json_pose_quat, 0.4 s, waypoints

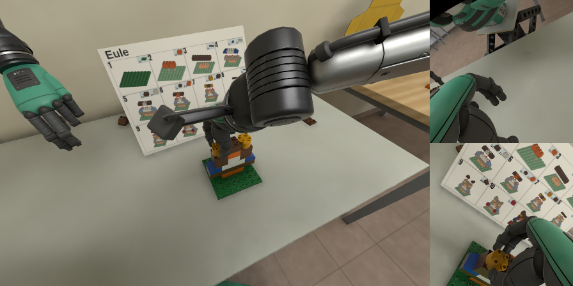R 444 44 121, 1 1 -100, 87 49 1, 26, tips 15 26 124, 25 66 125, 6 67 125, -10 43 56, -22 42 51. L 421 379 152, 0 -1 -100, 64 77 0, 56, tips 15 -11 124, 24 -82 125, 6 -82 125, -10 -40 66, -22 -39 60. Base. Head 8 30. Camera 221 13 383, 66 12 -74, 13 -99 -4
{"right": {"position": [0.444, 0.044, 0.121], "rotation": [0.004, 0.506, 0.862, 0.006], "gripper": 0.026, "thumb": [0.015, 0.026, 0.124], "index": [0.025, 0.066, 0.125], "middle": [0.006, 0.067, 0.125], "ring": [-0.010, 0.043, 0.056], "little": [-0.022, 0.042, 0.051]}, "left": {"position": [0.421, 0.379, 0.152], "rotation": [0.003, 0.338, 0.941, -0.003], "gripper": 0.056, "thumb": [0.015, -0.011, 0.124], "index": [0.024, -0.082, 0.125], "middle": [0.006, -0.082, 0.125], "ring": [-0.010, -0.040, 0.066], "little": [-0.022, -0.039, 0.060]}, "base": [0.000, 0.000, 0.000], "head": [0.137, 0.528]}

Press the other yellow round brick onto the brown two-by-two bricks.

{"right": {"position": [0.443, 0.044, 0.133], "rotation": [0.003, 0.506, 0.862, 0.005], "gripper": 0.038, "thumb": [0.015, 0.018, 0.124], "index": [0.025, 0.074, 0.125], "middle": [0.006, 0.074, 0.125], "ring": [-0.010, 0.042, 0.057], "little": [-0.022, 0.041, 0.052]}, "left": {"position": [0.421, 0.379, 0.153], "thumb": [0.015, -0.012, 0.124], "little": [-0.021, -0.039, 0.060]}, "head": [0.136, 0.528]}
